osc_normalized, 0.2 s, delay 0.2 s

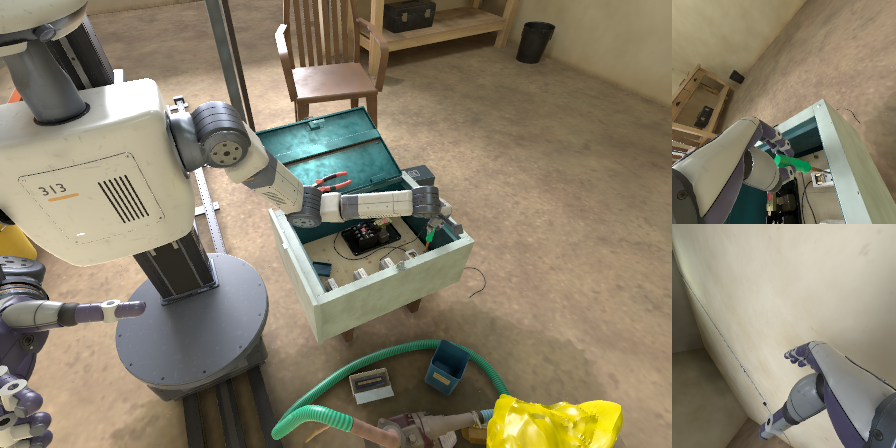R 498 53 923, 46 89 1, 80 -43 41, 96, tips 15 -12 123, 21 106 124, 4 106 125, -13 107 122, -28 104 102. L 140 760 422, -19 0 -98, 30 -95 -5, 11, tips 15 -33 124, 23 -57 125, 7 -61 126, -10 -41 61, -21 -40 55. Base. Camera 702 199 1200, -65 27 -71, 41 91 -2

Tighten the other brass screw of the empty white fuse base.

[0.000, 0.000, 0.000, 0.000, 0.000, 0.000, -1.00, 0.000, 0.000, 0.000, 0.000, 0.000, 0.000, 0.000, 0.000, 0.000, 0.000, 0.000, 0.000, 0.000, 0.000, 0.000, -0.007, 0.005, -0.006, 0.022, -0.032, 0.331, 1.00, -0.006, 0.005, 0.002, 0.000, 0.000, 0.000, 0.000, 0.000, 0.000, 0.000, 0.000, 0.000, 0.000, 0.000, 0.000, 0.000, 0.000, 0.000]
